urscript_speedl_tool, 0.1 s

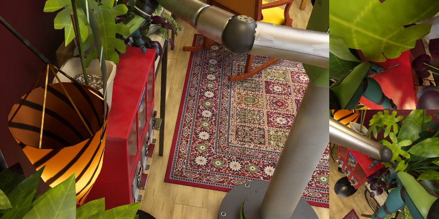R 124 481 1119, 0 100 0, -98 0 -20, 96, tips 15 -12 123, 21 106 124, 4 106 125, -13 107 122, -28 104 102. L -102 662 979, 8 99 -12, 92 -3 39, 96, tips 15 12 123, 21 -106 124, 4 -107 125, -13 -107 122, -28 -104 102. Camera 1739, 2 68 73, 100 -3 0

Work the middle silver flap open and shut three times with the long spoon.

speedl(in_tool([0.000, 0.000, 0.000, 0.00, 0.00, 0.00]), a=5) # right
rq_move(0) # right
set_thumb([0.000, 0.000, 0.000]) # right
set_index([0.000, 0.000, 0.000]) # right
set_middle([0.000, 0.000, 0.000]) # right
set_ring([0.000, 0.000, 0.000]) # right
set_little([0.000, 0.000, 0.000]) # right
speedl(in_tool([0.001, -0.003, 0.010, 0.00, 0.00, 0.00]), a=5) # left
rq_move(0) # left
set_thumb([0.000, 0.000, 0.000]) # left
set_index([0.000, 0.000, 0.000]) # left
set_middle([0.000, 0.000, 0.000]) # left
set_ring([0.000, 0.000, 0.000]) # left
set_little([0.000, 0.000, 0.000]) # left
